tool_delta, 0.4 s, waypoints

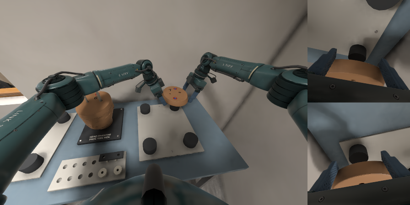R 194 358 491, -33 94 -5, 16 0 -99, 90. L 49 360 468, 44 89 8, -17 -1 98, 90. Base. Head 0 40. Camera 460, 0 65 76, 100 0 0

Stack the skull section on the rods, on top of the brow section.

R366571463500494501499 L555431382502498503499 B500500500
